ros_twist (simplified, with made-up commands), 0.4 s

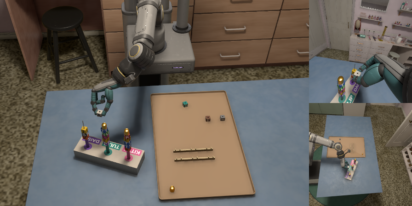R 592 -189 1031, 54 -17 -82, -30 -96 0, 4, tips 13 28 104, 13 51 106, 6 38 53. Base. Camera 1371 -81 1852, -70 5 -71, 8 100 0

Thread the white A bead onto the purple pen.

twist: {linear: {x: 0.016, y: -0.082, z: -0.013}, angular: {x: 0.01, y: -0.01, z: 0.03}}
gripper: {position: 0.000}
thumb: {thumb_x: 0.000, thumb_y: 0.000, thumb_z: 0.000}
index: {index_x: 0.000, index_y: 0.000, index_z: 0.000}
middle: {middle_x: 0.000, middle_y: 0.000, middle_z: 0.000}
cmd_vel: {linear: {x: 0.000, y: 0.000}, angular: {z: 0.000}}
